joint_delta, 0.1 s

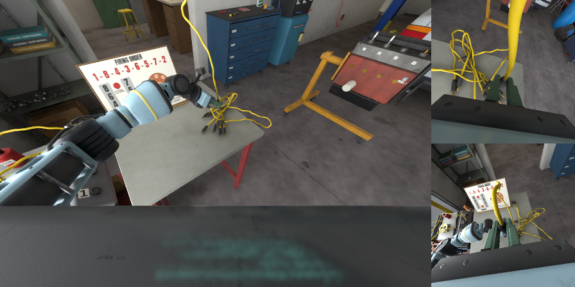R joints 136 23 -85 67 106 -69 13, 588 -57 1434, 56 51 -66, 64 -77 -6, 15. L joints 82 15 -68 60 90 -48 -23, 659 -11 1014, 35 -70 -62, -84 -53 13, 14. Torso joints 498. Base. Head 0 52. Camera 115 0 1416, 62 0 -79, 0 -100 0

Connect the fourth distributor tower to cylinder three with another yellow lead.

R491540461566462533651493 L528577488613441494637486
